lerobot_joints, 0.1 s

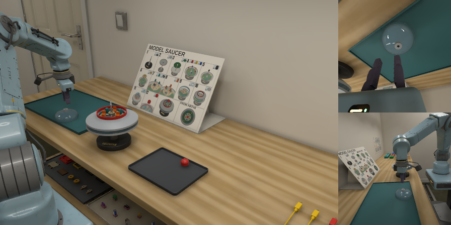R joints -72 45 -39 83 9 74 22, 440 440 95, 0 -1 -100, 26 96 0, 29. Torso joints 430. Base. Camera -133 -666 552, 67 62 -41, 68 -74 0
{"j1.pos": -71.8, "j2.pos": 45.0, "j3.pos": -38.8, "j4.pos": 83.1, "j5.pos": 9.1, "j6.pos": 73.6, "j7.pos": 22.1, "grip.pos": 40, "t1.pos": 430.4, "forward.pos": 0.0, "left.pos": 0.0, "turn_left.pos": 0.0}

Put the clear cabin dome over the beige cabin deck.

{"j1.pos": -71.6, "j2.pos": 47.4, "j3.pos": -38.0, "j4.pos": 80.2, "j5.pos": 10.0, "j6.pos": 73.8, "j7.pos": 23.3, "grip.pos": 40, "t1.pos": 430.4, "forward.pos": 0.0, "left.pos": 0.0, "turn_left.pos": 0.0}
